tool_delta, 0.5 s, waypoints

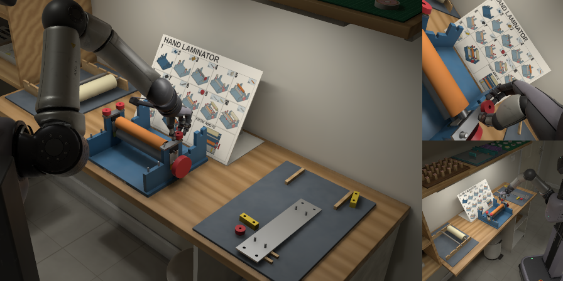R -73 777 1248, 0 100 -1, 53 0 85, 25, tips 13 19 105, 21 57 105, 5 57 105, -9 36 47. Base. Camera 1779, 1 54 84, 100 -2 0

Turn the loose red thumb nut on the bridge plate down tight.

R499500501499500359505t499498499i500502500m500502500r500500500 B500500500
